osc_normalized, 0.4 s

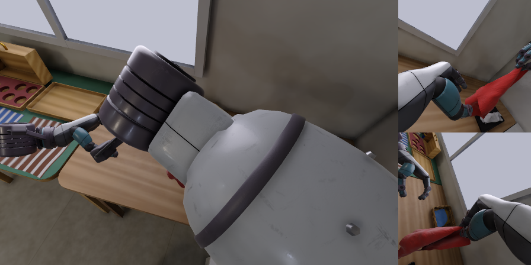R 703 -31 431, 39 -20 -90, 62 77 11, 0, tips 20 48 154, 30 65 155, 5 61 155. L 632 144 252, 12 -92 -38, -99 -13 0, 49, tips 21 -23 153, 30 -93 154, 5 -93 155. Base. Camera 447 -191 777, 54 22 -81, 46 -89 7

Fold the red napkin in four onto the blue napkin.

[0.000, 0.000, 0.000, 0.000, 0.000, 0.000, 1.00, 0.000, 0.000, 0.000, 0.000, 0.000, 0.000, 0.000, 0.000, 0.000, 0.000, 0.000, 0.000, 0.000, 0.000, 0.000, 0.17, 0.000, 0.000, 0.000, 0.000, 0.000, 0.000, 0.000, 0.000, 0.000, 0.000, 0.000, 0.000]
